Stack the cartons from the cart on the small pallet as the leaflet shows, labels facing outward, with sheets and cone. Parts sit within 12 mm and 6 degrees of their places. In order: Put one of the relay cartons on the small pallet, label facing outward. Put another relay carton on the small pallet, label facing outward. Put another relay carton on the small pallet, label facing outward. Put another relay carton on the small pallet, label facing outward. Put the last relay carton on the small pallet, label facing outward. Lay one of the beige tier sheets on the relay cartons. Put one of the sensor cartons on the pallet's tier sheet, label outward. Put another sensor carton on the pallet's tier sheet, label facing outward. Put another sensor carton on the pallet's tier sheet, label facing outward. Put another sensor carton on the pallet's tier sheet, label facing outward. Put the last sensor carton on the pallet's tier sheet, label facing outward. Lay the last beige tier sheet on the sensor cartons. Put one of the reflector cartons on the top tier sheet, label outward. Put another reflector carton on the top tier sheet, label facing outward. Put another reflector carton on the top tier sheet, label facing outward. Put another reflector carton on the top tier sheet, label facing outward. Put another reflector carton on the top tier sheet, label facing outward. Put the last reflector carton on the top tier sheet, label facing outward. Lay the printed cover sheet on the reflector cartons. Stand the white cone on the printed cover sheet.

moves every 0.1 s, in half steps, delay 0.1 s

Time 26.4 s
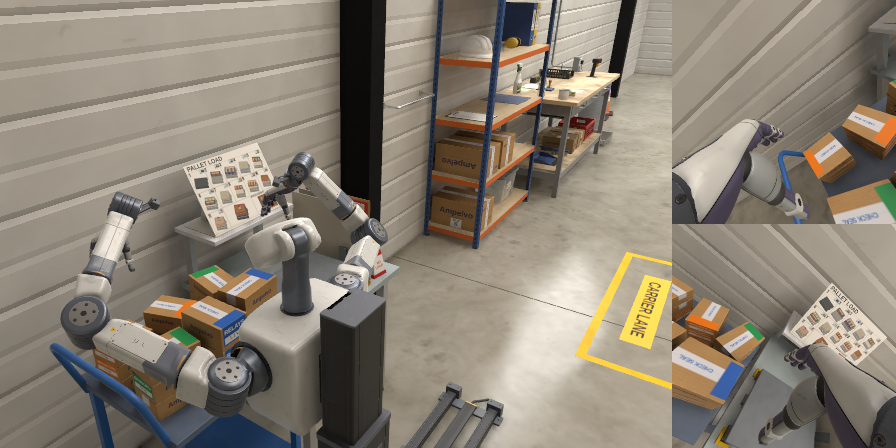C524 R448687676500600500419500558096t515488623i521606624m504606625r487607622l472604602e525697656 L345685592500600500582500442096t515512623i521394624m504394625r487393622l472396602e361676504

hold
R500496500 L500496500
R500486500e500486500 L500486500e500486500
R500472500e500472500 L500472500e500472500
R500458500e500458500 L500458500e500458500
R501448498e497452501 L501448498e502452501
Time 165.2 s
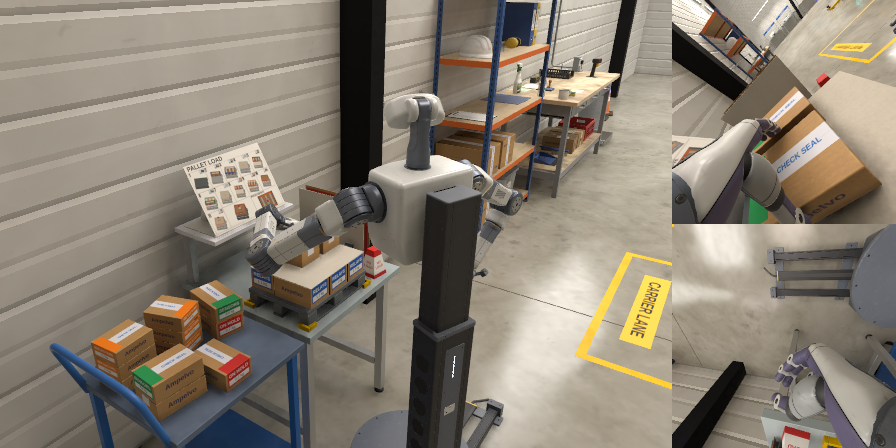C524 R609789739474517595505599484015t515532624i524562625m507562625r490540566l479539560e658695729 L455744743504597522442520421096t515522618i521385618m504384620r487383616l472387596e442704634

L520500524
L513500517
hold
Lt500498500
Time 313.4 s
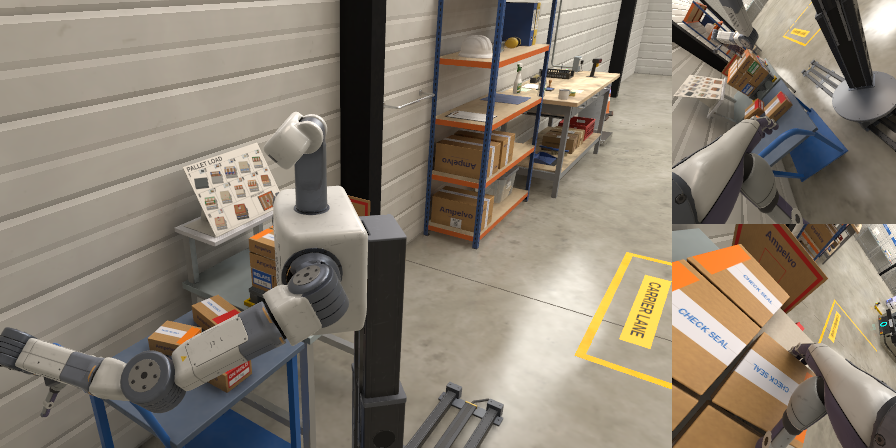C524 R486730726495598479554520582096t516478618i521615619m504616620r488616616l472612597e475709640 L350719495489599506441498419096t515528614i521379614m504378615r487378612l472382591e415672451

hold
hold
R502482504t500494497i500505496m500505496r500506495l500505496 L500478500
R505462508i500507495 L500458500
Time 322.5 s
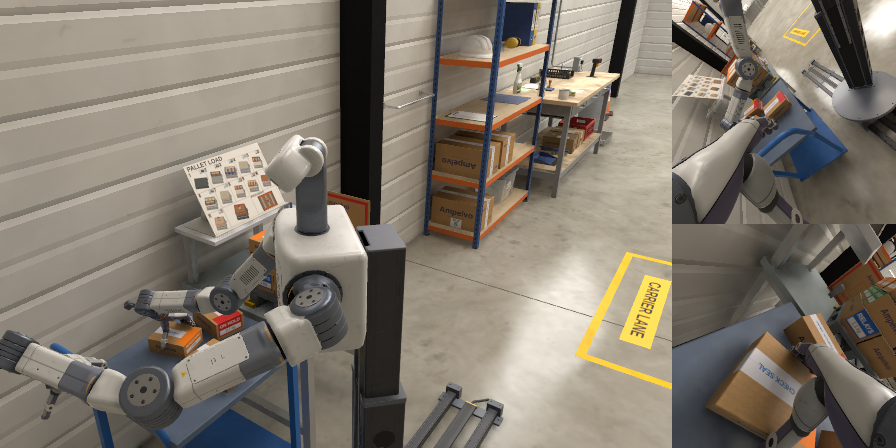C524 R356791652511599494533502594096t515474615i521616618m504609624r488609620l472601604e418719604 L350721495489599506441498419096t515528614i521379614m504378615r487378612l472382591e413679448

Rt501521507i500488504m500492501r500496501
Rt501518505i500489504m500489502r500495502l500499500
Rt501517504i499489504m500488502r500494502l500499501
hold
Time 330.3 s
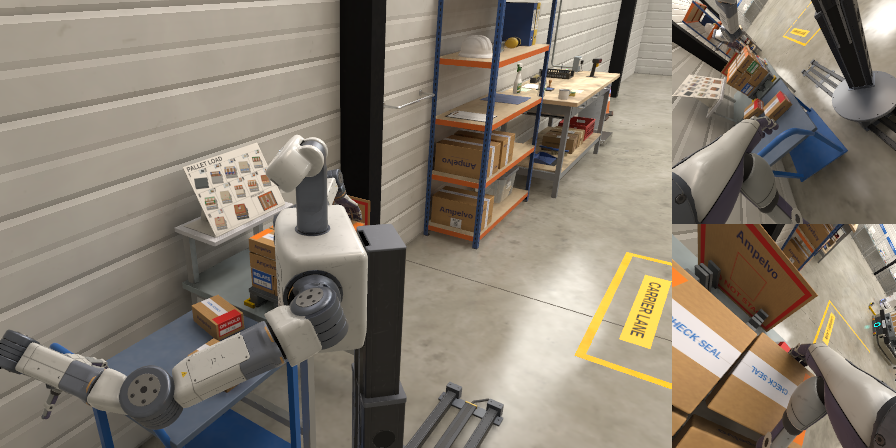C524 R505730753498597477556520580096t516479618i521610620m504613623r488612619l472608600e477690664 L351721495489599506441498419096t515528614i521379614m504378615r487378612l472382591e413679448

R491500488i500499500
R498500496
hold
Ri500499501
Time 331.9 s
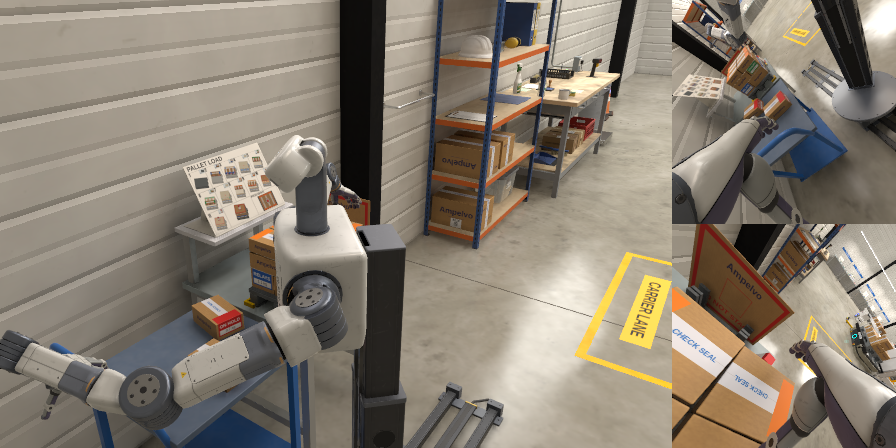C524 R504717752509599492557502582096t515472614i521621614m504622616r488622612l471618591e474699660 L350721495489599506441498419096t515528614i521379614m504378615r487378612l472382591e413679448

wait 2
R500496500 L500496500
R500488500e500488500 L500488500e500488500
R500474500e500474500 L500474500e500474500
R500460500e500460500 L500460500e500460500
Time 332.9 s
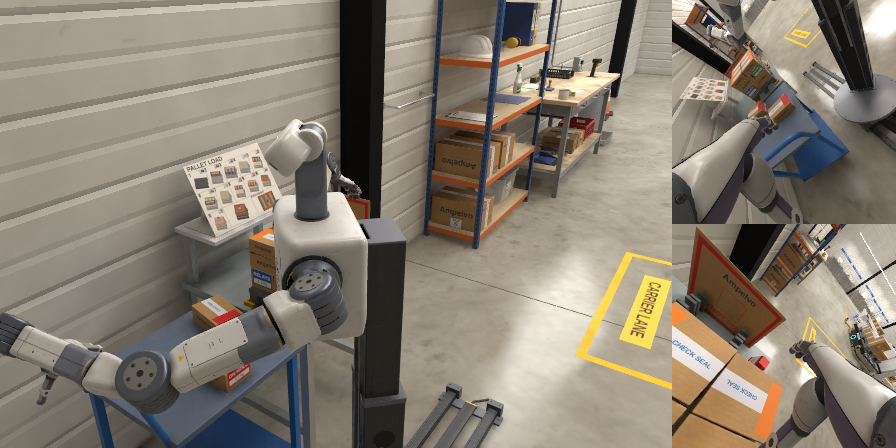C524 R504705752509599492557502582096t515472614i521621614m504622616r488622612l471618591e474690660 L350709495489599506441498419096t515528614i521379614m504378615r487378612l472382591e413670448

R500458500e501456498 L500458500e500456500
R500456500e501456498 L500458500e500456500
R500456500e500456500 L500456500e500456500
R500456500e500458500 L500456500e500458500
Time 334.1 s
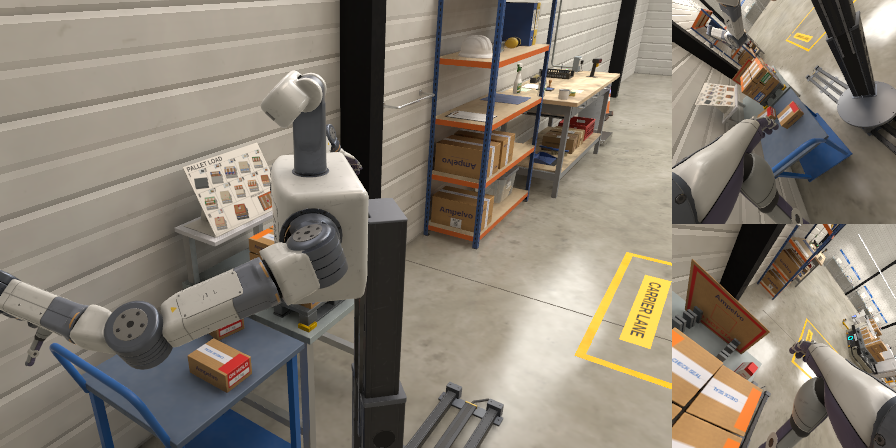C524 R504680752509599491557502582096t515472614i521621614m504622616r488622612l471618591e474664660 L350684495489599506441498419096t515528614i521379614m504378615r487378612l472382591e413644448

hold
hold
hold
hold
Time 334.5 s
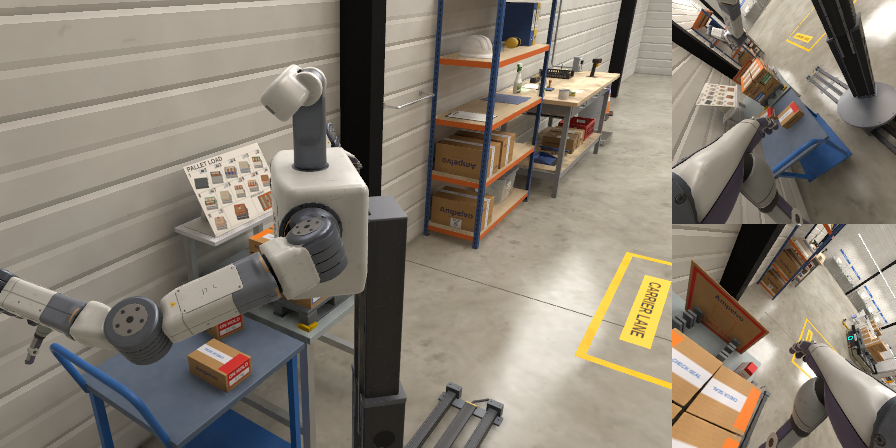C524 R504680752509599491557502582096t515472614i521621614m504622616r488622612l471618591e474662660 L350683495489599506441499419096t515528614i521379614m504378615r487378612l472382591e413642448

hold
B499499499
B496495495
B490490490
B484485485
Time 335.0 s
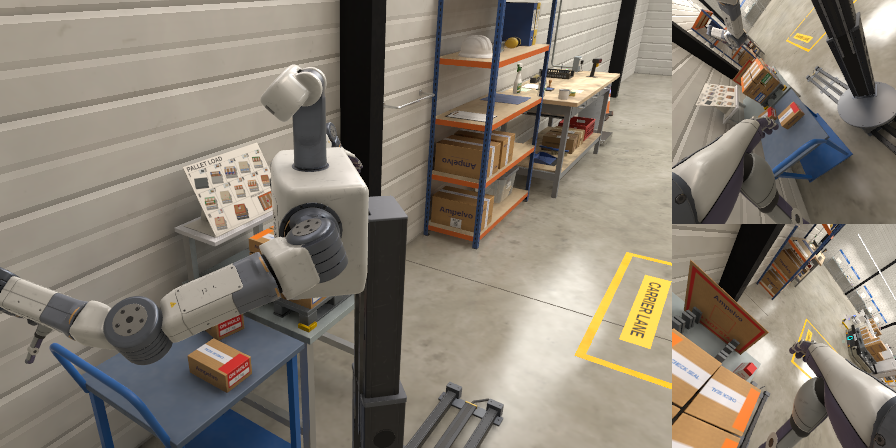C524 R505679752509599492557502582096t515472614i521621614m504622616r488622612l471618591e475662661 L350683496489599506441499419096t515528614i521379614m504378615r487378612l472382591e413642449

B480480481
R507506507 B476474476
B471469471
B468464467
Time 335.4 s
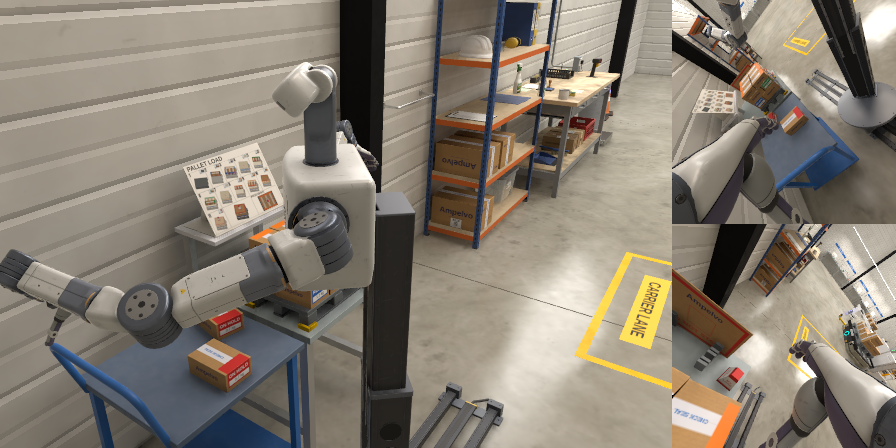C524 R523679761509599491561502579096t515472614i521621614m504622616r488622612l471618591e488662671 L355683513489599507437499422096t515528614i521379614m504378615r487378612l472382591e415642463

B465459463
B463455461
B461450457
B460446455
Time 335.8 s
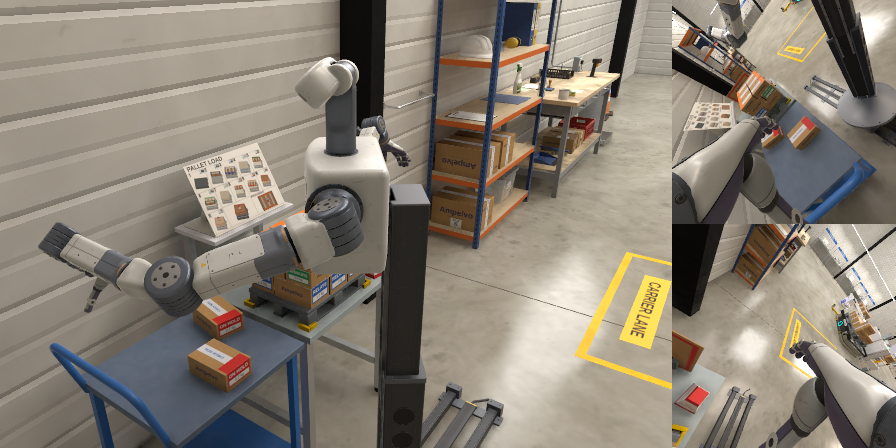C524 R558679775508599490569502572096t515472614i521621614m504622616r488622612l471618591e514662689 L365684546490599508429499429096t515528614i521379614m504378615r487378612l472382591e420642490

B460441453
B461437452
B462435450
B464434450
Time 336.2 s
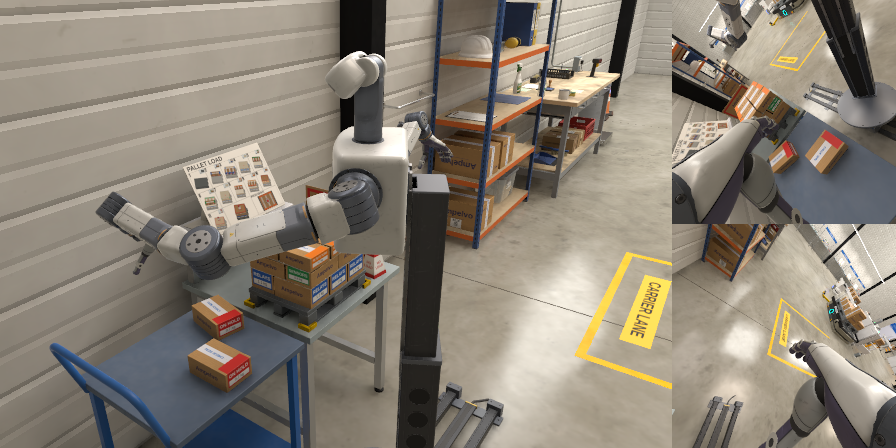C524 R603679792506599489578502562096t515472614i521621614m504622616r488622612l471618591e548662712 L381683590491599509420499439096t515528614i521379614m504378615r487378612l472382591e428642527

B467433450
B469433451
B472433452
B476434454
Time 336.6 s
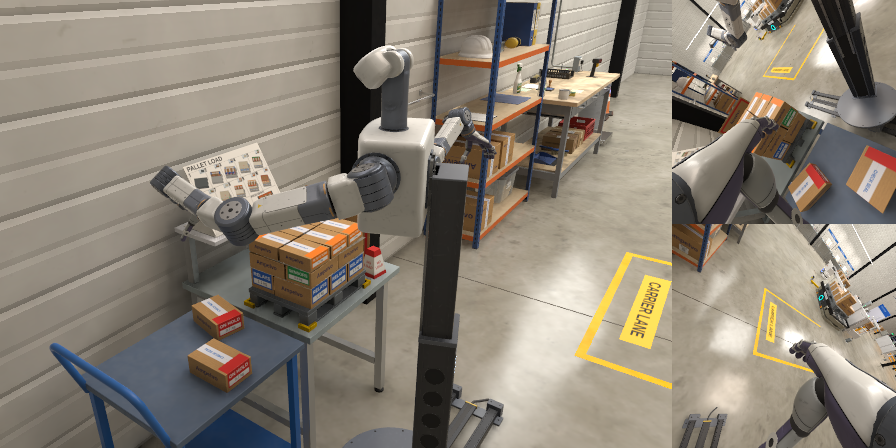C524 R650680805505599488586502551096t515472614i521621614m504622616r488622612l471618591e584661734 L402683638493599510413498452096t515528614i521379614m504378615r487378612l472382591e439641568

B480437456
B483441459
B485444461
B488449465
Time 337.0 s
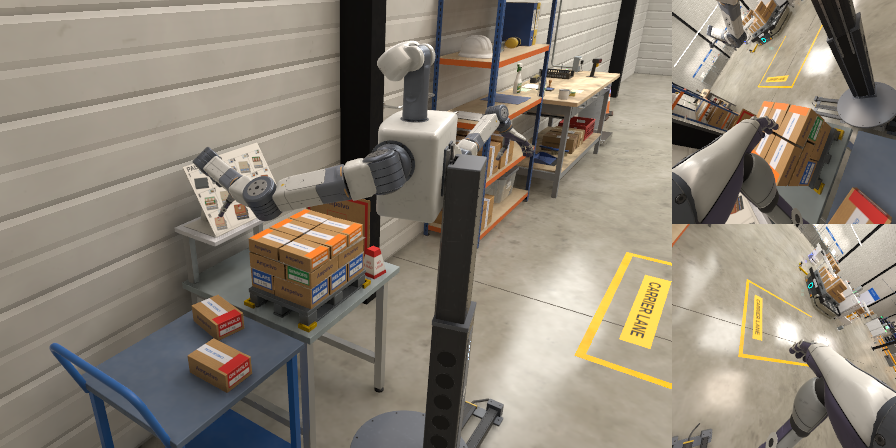C524 R690680814503599488592502539096t515472614i521621614m504622616r488622612l471618591e616661752 L423683680494599511407498463096t515528614i521379614m504378615r487378612l472382591e450641606

B491455469
B494462473
B495468477
B496475482
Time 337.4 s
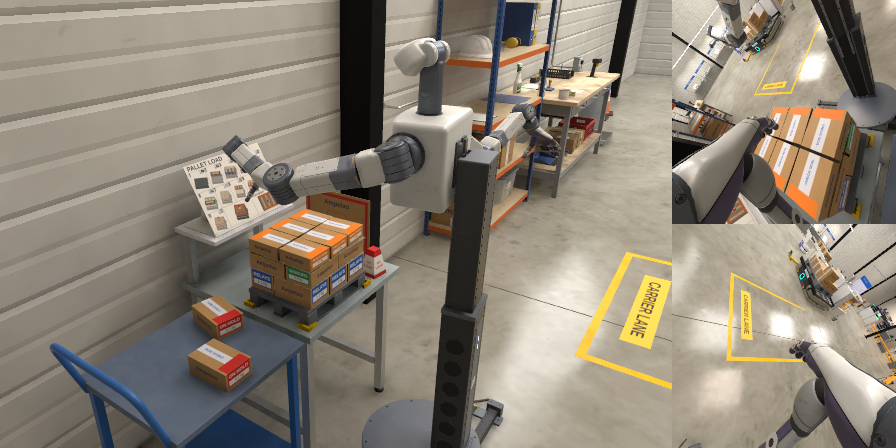C524 R719680818502599487595502530096t515472614i521621614m504622616r488622612l471618591e638661763 L439683709495599511404498472096t515528614i521379614m504378615r487378612l472382591e460641633

B498482487
B500489492
hold
hold
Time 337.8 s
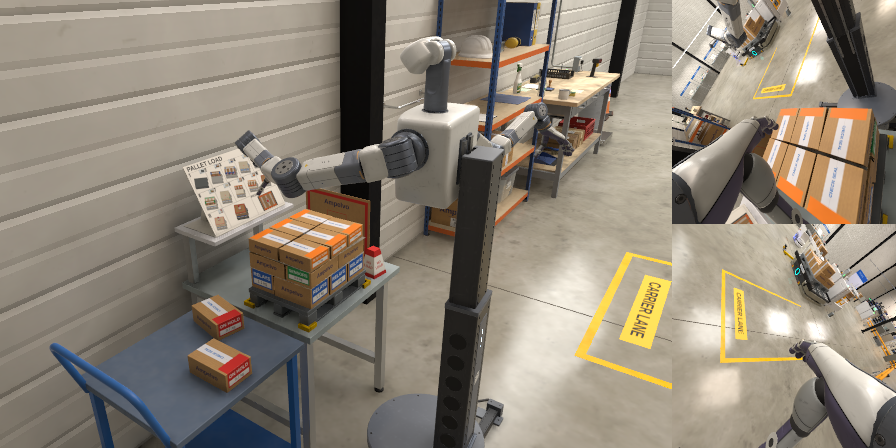C524 R730680819501599487596502526096t515472614i521621614m504622616r488622612l471618591e647662767 L446683721495599512403498476096t515528614i521379614m504378615r487378612l472382591e464641645

hold
hold
hold
hold
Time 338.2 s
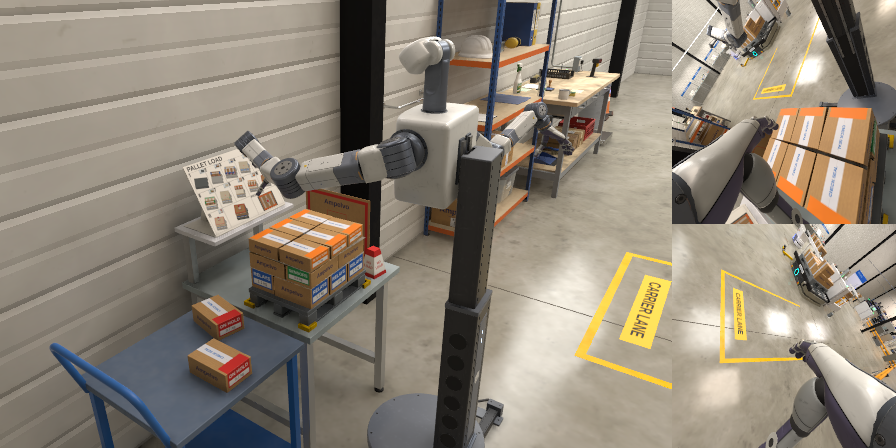C524 R729679818502599488596502526096t515472614i521621614m504622616r488622612l471618591e647662767 L446683721496599512403499476096t515528614i521379614m504378615r487378612l472382591e464642645

hold
hold
hold
hold
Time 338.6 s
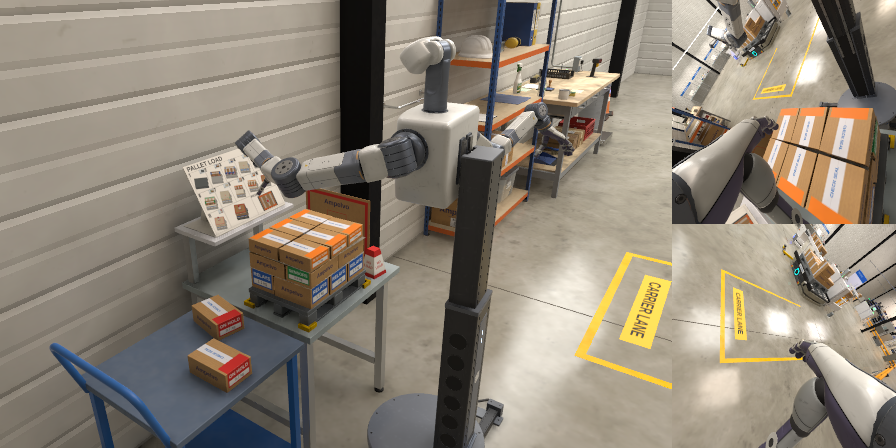C524 R730680819502599487596502526096t515472614i521621614m504622616r488622612l471618591e647662767 L446683722496599512403498476096t515528614i521379614m504378615r487378612l472382591e464642645

hold
Ri500500501
Rt500501502i500498503m500499501r500498501
Rt503506504i501492506m501495503r499479505l500491507
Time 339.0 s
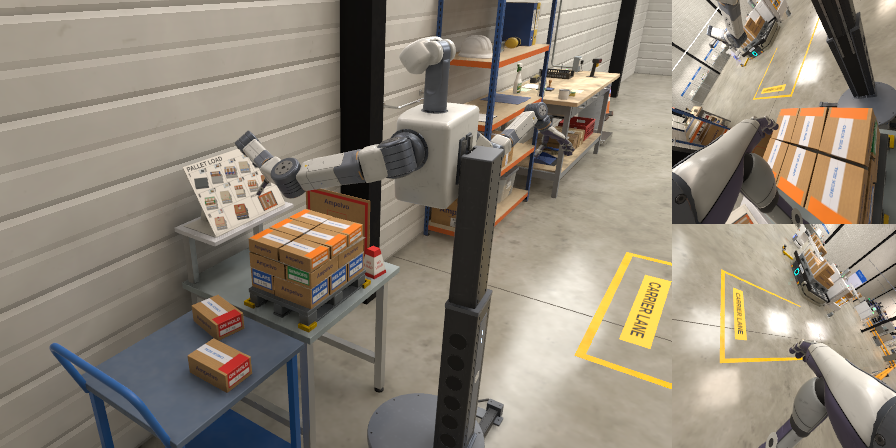C524 R730680818502599487596502526096t515472614i521621614m504622616r488622612l471618591e647662767 L446683721496599512403499476096t515528614i521379614m504378615r487378612l472382591e464642645

Rt500511507i502488508m502489507r500434493l504455515
Rt501513507i502489507m502486508r502424466l507427495
Rt501510505i501491505r503446453l506434466
Rt500506502m501494503r502480464l504464456
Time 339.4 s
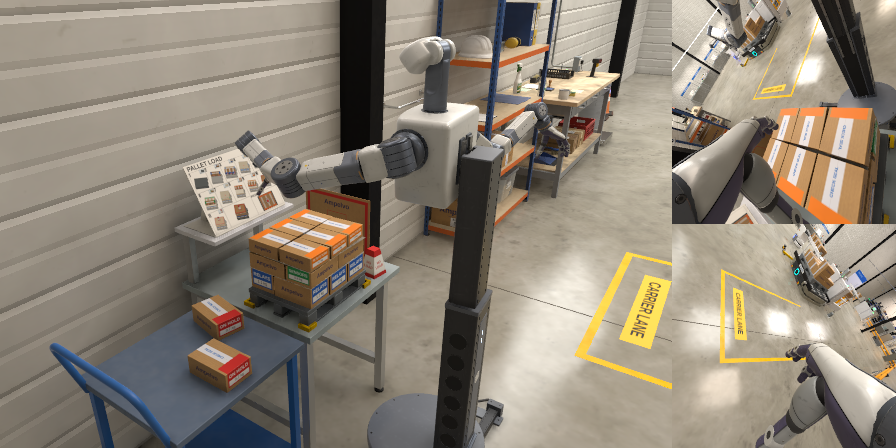C524 R730680818502599487596502526096t516482620i523611622m506613622r488560606l474574605e647662767 L446683721496599512403499476096t515528614i521379614m504378615r487378612l472382591e464642645

Rt499503501l501493473
Rr500499496l501499493
Rr500500498l501500498
Rr500500498l501500498
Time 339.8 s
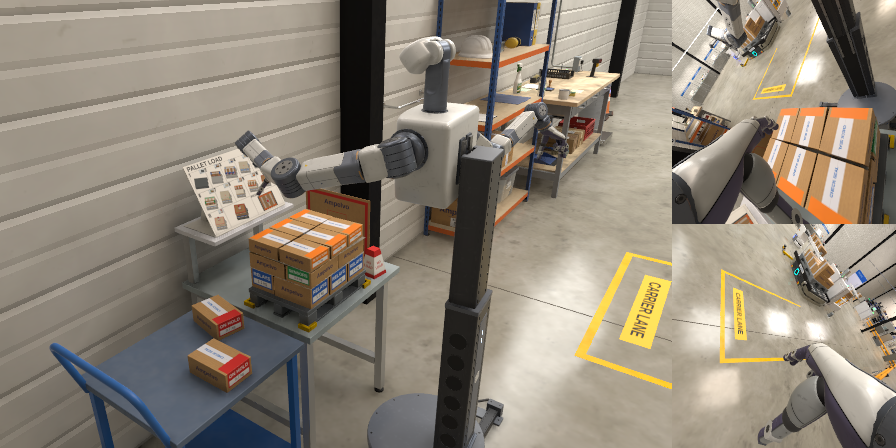C524 R730680818502599487596502526096t516488623i523606624m507607625r490541569l479539563e647662767 L446683721496599512403498476096t515528614i521379614m504378615r487378612l472382591e464642645

R498498503t499512501i500493501m500492500r501500497l500500497 L499500494
R485484517498498503500t500517501i500488501m500487500 L492498479500498500500
R470468533498494508500t500515501i500487500m500487500r500500498 L483494455500496500500
R449446556496492514500t500513500i501489500m500487500 L472492424500492500500
R432434569495490516500t500514500i501488500m500488500 L466490402500490500500
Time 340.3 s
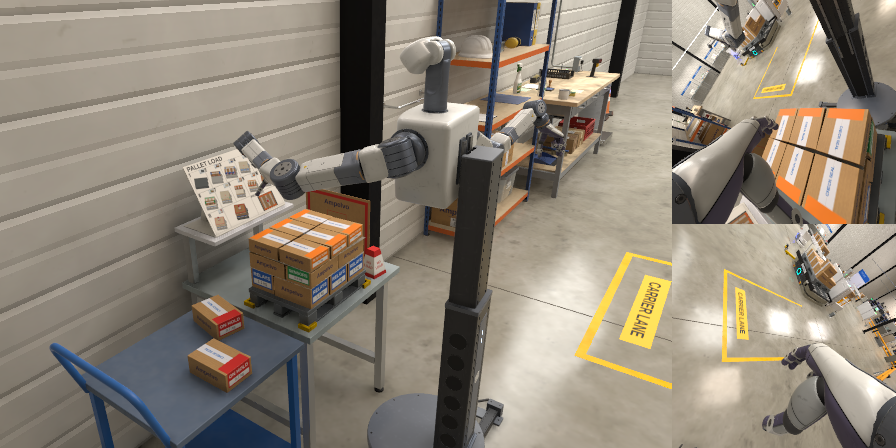C524 R727677822499599486596504528077t515503624i523594625m506595625r490540567l478539560e647659769 L445683717495599512403498475096t515528614i521379614m504378615r487378612l472382591e463642641

R418426576493488515500t500514500i500487500m500488500 L465488385500490500500
R411428577494488513500t500512500i500488500m500488500 L467486379501490498500
R406432576494488513500t500510500i500488500m500488500 L470492376499488497500
R402440576495488511500t500508500i500488500m500488500 L475494377498488499500
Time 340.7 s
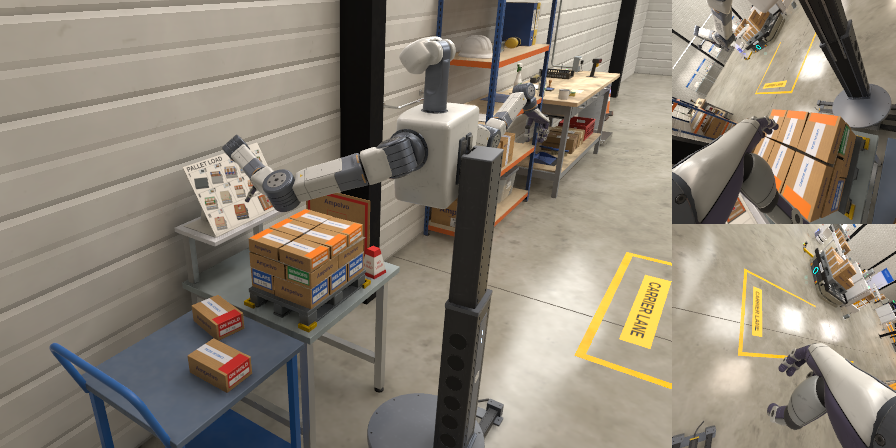C524 R712664836491598482593515534047t515518624i524579625m506581625r490540566l478539560e645647778 L438680696494599512405498468096t515528614i521379614m504378615r487378612l472382591e460644620

R395448576496488510500t500500499i500498500m500499500 L481498374498490499500
R389456573496488507500t501509498i499495499m500495499r500500498l501501498 L486498374500490500500
R383466569497488505500t500501500i500498500m500498500r500500499l501500499 L491500377500490500500
R378478566497488505500t501511498i499492499m500493499r500500498l500500498e486466515 L496500387500492500500
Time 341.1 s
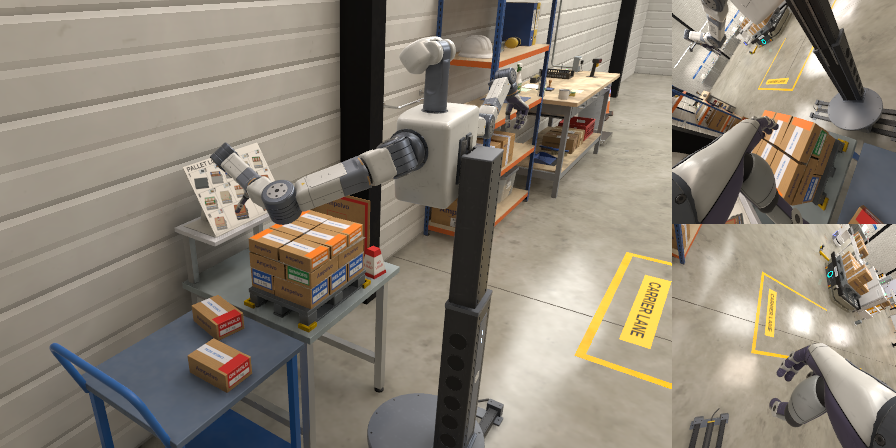C524 R691653850487597478589522541033t515524624i524571625m506573625r490540566l479539560e641636785 L434679672494599511408498461096t515528614i521379614m504378615r487378612l472382591e462644598

R374492564498488503500t499499501i500499500m500497500r500500501l500500501 L501500411498494499500
R372502560499490502500t500506499i500497499m500497499r501500500l500501500 L501500437498494499500
R373512554499490502500t499496501i501501500m500501500r500500501l500500501 L501500468
R377518547500490500500i501501501m500501501r500500501e489474510
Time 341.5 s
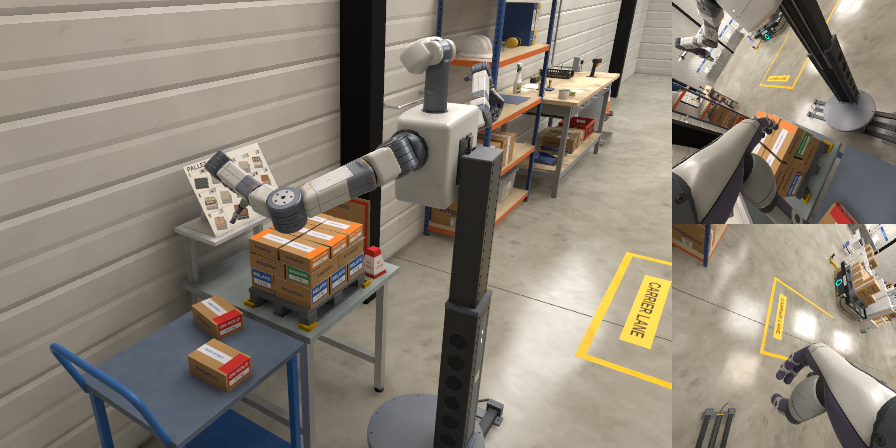C524 R667650862488596474585523547022t515530623i523566625m506567624r490540565l479539559e638630788 L434679653493599511410498457096t515528614i521379614m504378615r487378612l472382591e467642583

R395522534502492501500t500495501i500502501e496478507
R414522525502494501500e495480504
R427520519502494504500e494480506
R431516516503494502500e496472507
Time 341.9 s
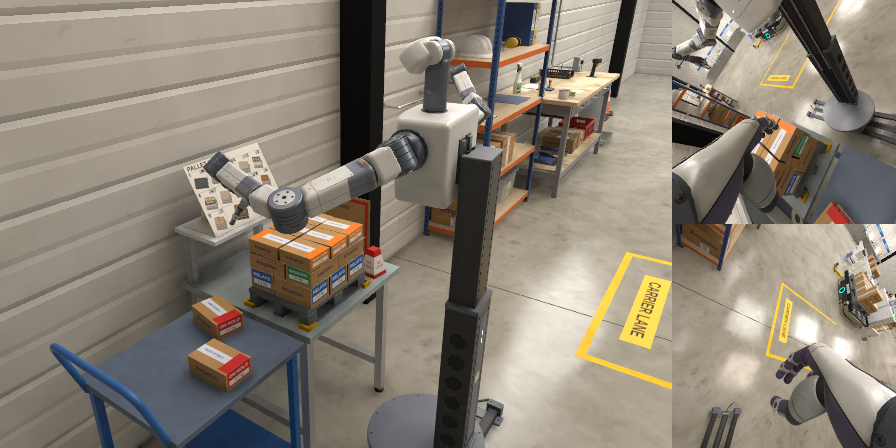C524 R646654869491596473583522552026t515527624i524567626m506568625r490540566l478539559e636626790 L433679652493599510410498456096t515528614i521379614m504378615r487378612l472382591e467642582

R429520513502494501500e490482508
R430524511502496501500e483498508
R430526511502496501500e472520511
R428526510503494499500e466532514
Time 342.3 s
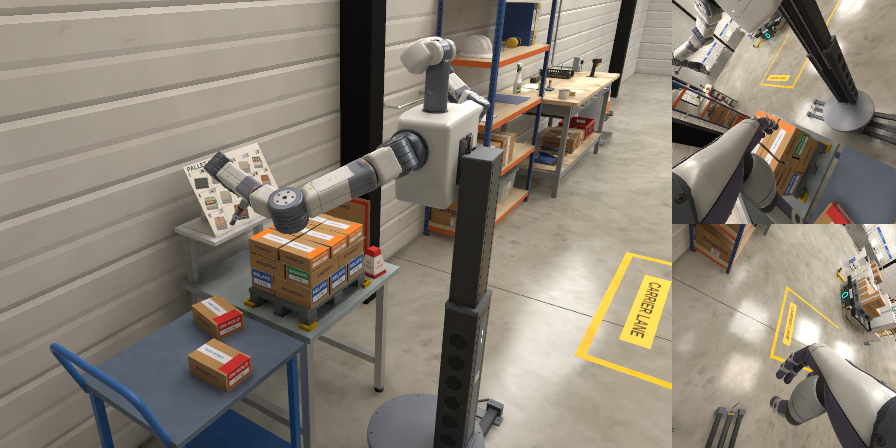C524 R633657872491596474581522555026t515526624i523567625m506568625r490540566l478539559e634622791 L434679651493599510410498456096t515528614i521379614m504378615r487378612l472382591e467642582

R407536506503492499500
R383546503504490498500
R370554498506490499500
R369556492506490499500
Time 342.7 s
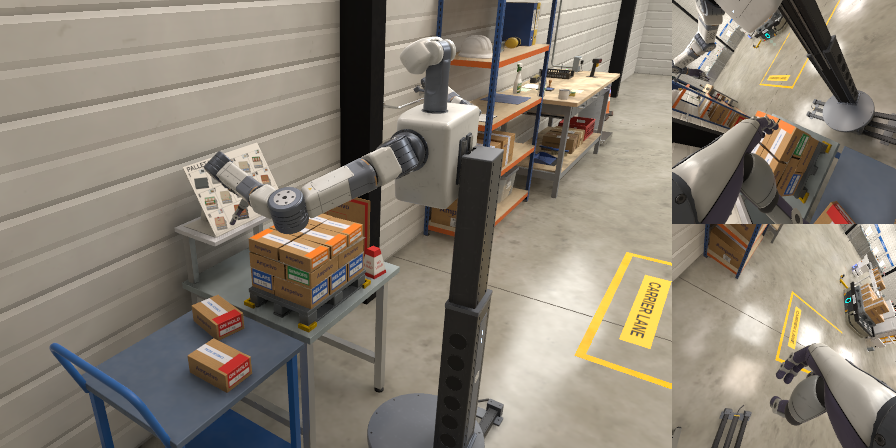C524 R615664873493597475578520559026t515526624i523567626m506568625r490540566l478539559e626630793 L434679651493599510410498456096t515528614i521379614m504378615r487378612l472382591e467642582

R371558484506490499500
R373556478507490500500
R374558472507490500500
R374556467507490500500
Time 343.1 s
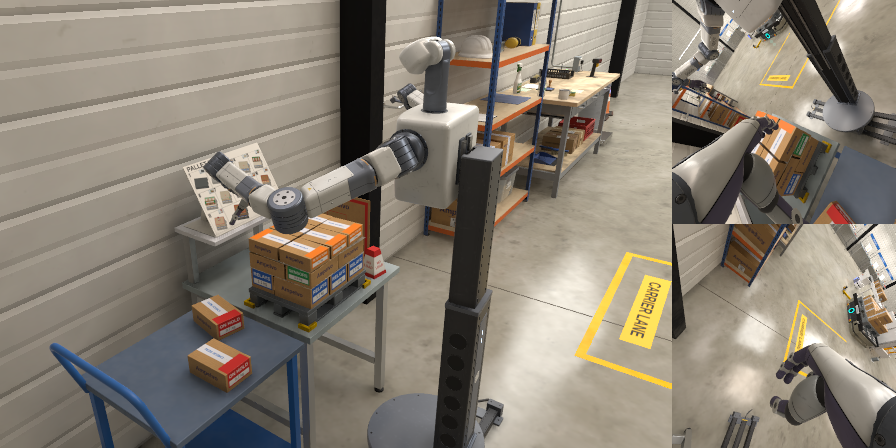C524 R590675871496598479574517565026t515526624i523567625m506568625r490540566l478539559e615640794 L433679651493599510410498456096t515528614i521379614m504378615r487378612l472382591e467642582

R375554463508490498500
R374552458508490498500
R374550453507492500500
R378546451509492501500
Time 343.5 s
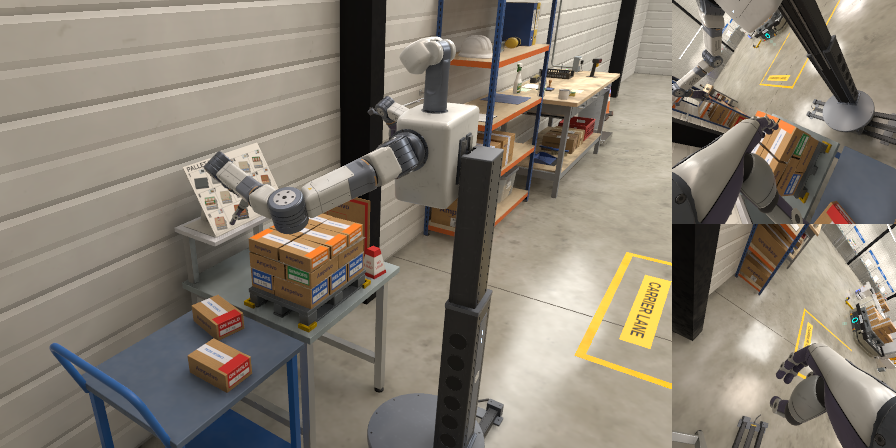C524 R565686864499599485570512571026t515526624i523567625m506568625r490540566l478539559e604650793 L434679651493599510410498456096t515528614i521379614m504378615r487378612l472382591e467642582

R377546448509490501500e433534482
R378546446509490501500e430530480
R379546445507492500500e425524477
R378546442507492500500
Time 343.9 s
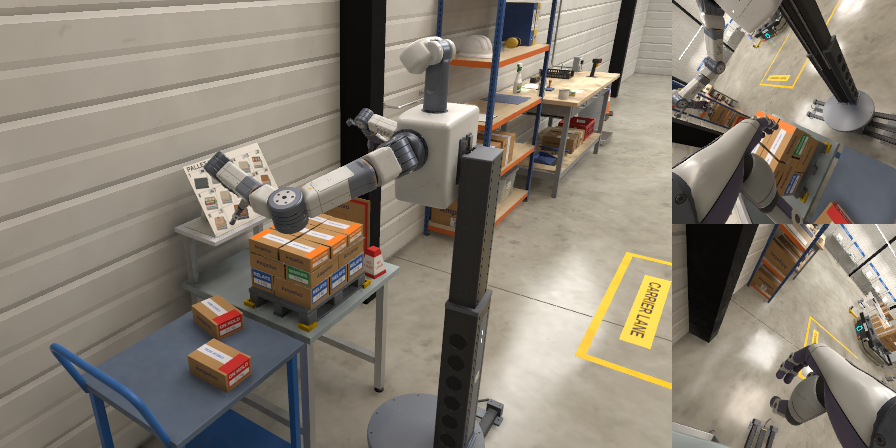C524 R541695854499600491565508575026t515526624i523567626m506568625r490540566l478539559e590657789 L434679651493599510410498456096t515528614i521379614m504378615r487378612l472382591e467642582

R378544442507492500500
R380546443509492501500
R385548446509492501500
R393552448507492500500
